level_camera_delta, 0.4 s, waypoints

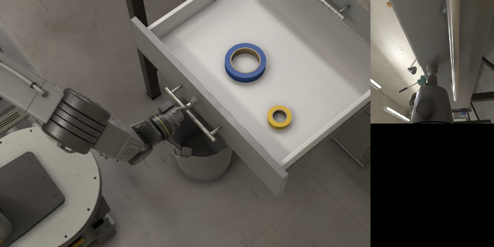R -39 1256 690, 78 0 63, 0 100 0, 40. Camera 1326, -5 89 45, 100 5 0

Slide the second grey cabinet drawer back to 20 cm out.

R521500516500500500500
